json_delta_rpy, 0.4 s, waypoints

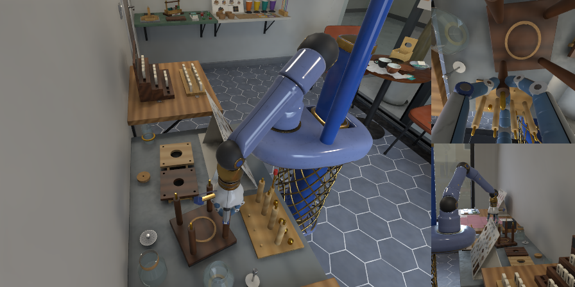R 387 360 156, 0 0 -100, -32 -95 0, 15, tips 0 -15 146, 14 4 146, -12 11 146. Base. Camera 522 784 815, -17 -75 -64, -98 20 2

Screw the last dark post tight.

{"arm": {"position": {"x": -0.9, "y": 0.5, "z": -0.3}, "rotation": {"roll": 0.0, "pitch": 0.0, "yaw": -3.2}, "grip": 0.00, "thumb": {"thumb_x": 0.0, "thumb_y": 21.2, "thumb_z": -11.7}, "index": {"index_x": -30.0, "index_y": -0.1, "index_z": -16.5}, "middle": {"middle_x": 17.6, "middle_y": -29.9, "middle_z": -20.0}}}
